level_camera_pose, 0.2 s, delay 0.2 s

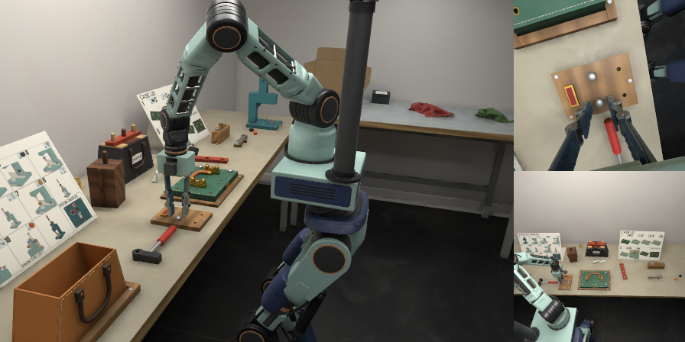R -216 588 1215, 1 100 0, 97 -1 -26, 32. Base. Camera 638, 1 35 94, 100 -4 0
R446647554501600500597499474032 B500500500

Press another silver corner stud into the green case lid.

R446650554500600500597500474032
